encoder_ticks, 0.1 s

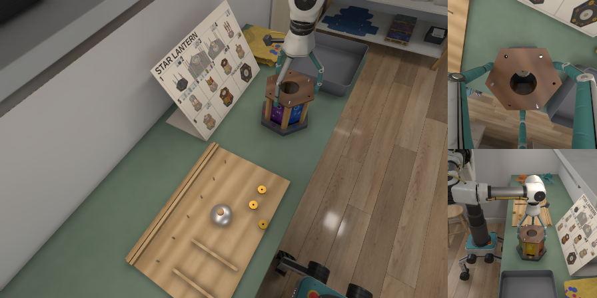R joints 74 82 -77 90 -92 86 -73, 457 -503 140, -1 1 -100, -16 -99 -1, 142, tips 0 -76 199, 68 40 200, -67 39 200. Torso joints 371. Base. Camera 312 67 706, 33 -41 -85, -86 -51 -8
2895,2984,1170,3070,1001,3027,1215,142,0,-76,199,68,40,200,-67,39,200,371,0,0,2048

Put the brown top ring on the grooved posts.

2890,2983,1168,3069,1000,3020,1215,127,0,-61,201,46,27,202,-46,28,203,371,0,0,2048
